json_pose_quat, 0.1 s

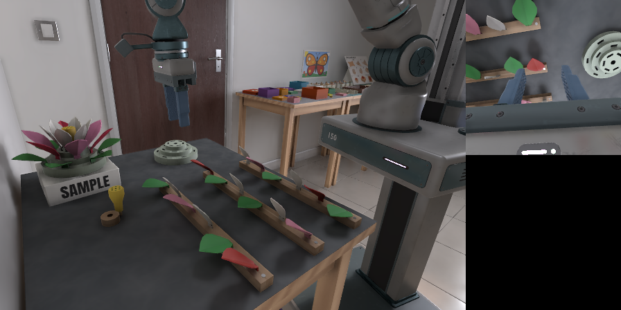R 601 -70 941, -6 -1 -100, 20 -98 0, 50. Base. Camera 700 496 1080, -35 -86 -37, -93 36 2
{"arm": {"position": [0.601, -0.070, 0.941], "rotation": [0.004, 0.994, 0.103, -0.031], "gripper": 0.050}, "base": [0.000, 0.000, 0.000]}

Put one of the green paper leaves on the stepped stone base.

{"arm": {"position": [0.640, -0.042, 0.903], "rotation": [0.008, 0.991, 0.128, -0.036]}}
